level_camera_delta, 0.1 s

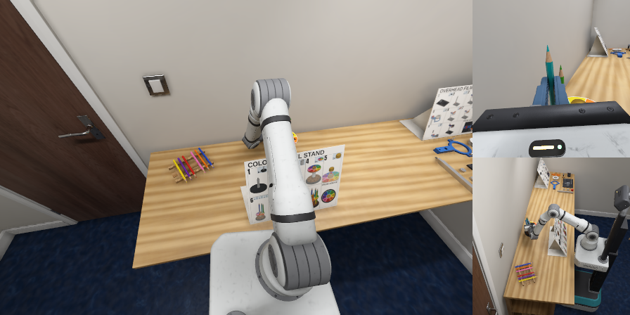R 249 609 727, 79 0 61, 61 0 -79, 10. Base. Camera 784, 0 78 62, 100 0 0

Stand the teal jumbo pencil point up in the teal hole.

R500526500500500500490 B500500500
